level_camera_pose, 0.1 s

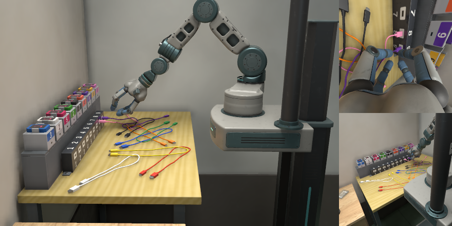R -224 396 1472, -71 71 2, -48 -50 72, 26, tips 0 -23 157, 23 0 157, 0 23 157, -23 0 157. Base. Camera 479, 0 27 96, 100 0 0
R444599618429571502452450572026t500500500i500500500m500500500r500500500 B500500500

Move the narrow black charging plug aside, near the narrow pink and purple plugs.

R445598618429571502452450572027
